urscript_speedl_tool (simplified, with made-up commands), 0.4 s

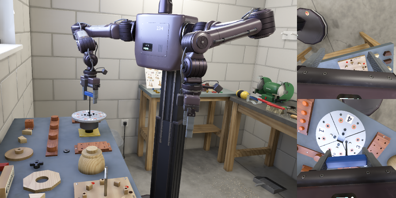R -286 353 1305, 0 100 0, 74 0 -67, 79. L 154 299 822, 0 100 -1, -6 -1 -100, 110. Base. Camera 552, 2 25 97, 100 -7 0

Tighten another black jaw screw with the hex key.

right: speedl(in_tool([-0.001, 0.001, -0.009, 0.00, 0.00, 0.37]), a=5)
right: rq_move(94)
left: speedl(in_tool([0.000, 0.000, 0.000, 0.00, 0.00, 0.00]), a=5)
left: rq_move(0)
set_base([0.000, 0.000, 0.000])
